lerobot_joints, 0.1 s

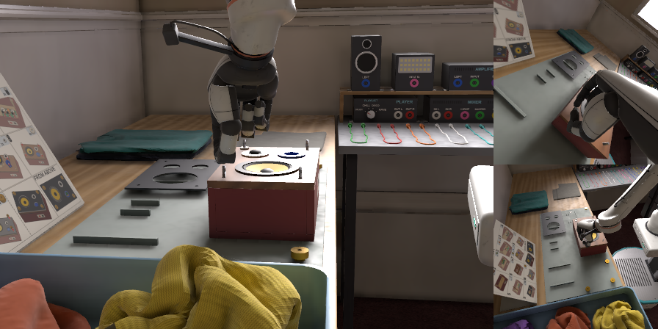R joints -28 15 114 -66 70 105, 575 111 131, 10 0 -100, 40 -92 4, 2, tips 25 48 155, 26 80 157, 9 64 89, -14 61 79, -31 60 72. Torso joints 450. Base. Camera 257 999 347, 29 -93 -23, -96 -29 -2
{"j1.pos": -28.2, "j2.pos": 14.9, "j3.pos": 114.0, "j4.pos": -66.5, "j5.pos": 70.2, "j6.pos": 104.6, "grip.pos": 2, "thumb_x.pos": 24.5, "thumb_y.pos": 48.4, "thumb_z.pos": 154.9, "index_x.pos": 25.7, "index_y.pos": 80.1, "index_z.pos": 157.0, "middle_x.pos": 9.5, "middle_y.pos": 63.8, "middle_z.pos": 88.8, "ring_x.pos": -14.2, "ring_y.pos": 61.4, "ring_z.pos": 79.5, "little_x.pos": -31.2, "little_y.pos": 59.6, "little_z.pos": 71.9, "t1.pos": 450.1, "forward.pos": 0.0, "left.pos": 0.0, "turn_left.pos": 0.0}

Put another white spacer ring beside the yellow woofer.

{"j1.pos": -28.1, "j2.pos": 15.3, "j3.pos": 114.1, "j4.pos": -66.5, "j5.pos": 69.9, "j6.pos": 105.0, "grip.pos": 0, "thumb_x.pos": 25.5, "thumb_y.pos": 61.3, "thumb_z.pos": 148.8, "index_x.pos": 27.7, "index_y.pos": 68.1, "index_z.pos": 151.0, "middle_x.pos": 9.4, "middle_y.pos": 63.8, "middle_z.pos": 88.7, "ring_x.pos": -14.3, "ring_y.pos": 61.7, "ring_z.pos": 79.2, "little_x.pos": -30.5, "little_y.pos": 59.0, "little_z.pos": 72.8, "t1.pos": 450.1, "forward.pos": -0.1, "left.pos": -0.2, "turn_left.pos": 0.0}
